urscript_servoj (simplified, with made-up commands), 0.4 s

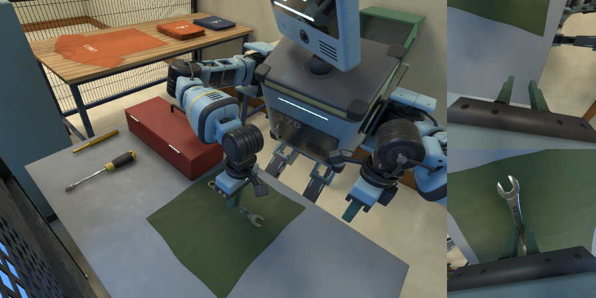R joints 130 11 -95 89 -81 87 -10, 496 7 59, 0 0 -100, 100 -4 0, 15. L joints 130 62 -77 130 108 -103 -21, 374 259 136, -1 0 -100, -100 5 0, 32. Torso joints 356. Base. Camera 854 234 610, -60 -46 -66, -66 75 7
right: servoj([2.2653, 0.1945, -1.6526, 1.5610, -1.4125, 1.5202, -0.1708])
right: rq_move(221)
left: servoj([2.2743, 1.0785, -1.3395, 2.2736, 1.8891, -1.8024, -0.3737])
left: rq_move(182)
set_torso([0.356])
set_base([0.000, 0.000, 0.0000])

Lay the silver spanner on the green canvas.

right: servoj([2.2452, 0.1958, -1.6651, 1.5584, -1.4314, 1.5034, -0.1747])
right: rq_move(255)
set_base([0.000, 0.000, 0.0003])
